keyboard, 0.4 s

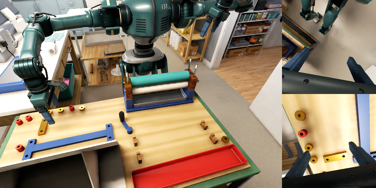R -364 462 422, 0 100 0, 24 0 -97, 95. L 344 272 795, -17 97 19, 75 0 66, 94. Base. Camera 548, 0 66 75, 100 1 0

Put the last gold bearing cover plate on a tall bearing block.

R> a52 f22 s20 q1
